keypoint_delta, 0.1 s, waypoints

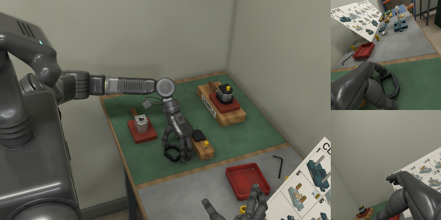R 150 676 507, 1 14 99, 93 -36 4, 96, tips 15 -12 123, 21 106 124, 4 106 125, -13 107 122, -28 104 102. L 34 932 900, -16 97 -15, -70 0 71, 83, tips 15 0 125, 23 -99 127, 6 -96 125, -10 -40 66, -21 -39 59. Base. Camera 955, 0 64 77, 100 0 0

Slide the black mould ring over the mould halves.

R500500500 L499504498504500499498501505t500500500i501501499m500501500r500500500l500499500 B500500500
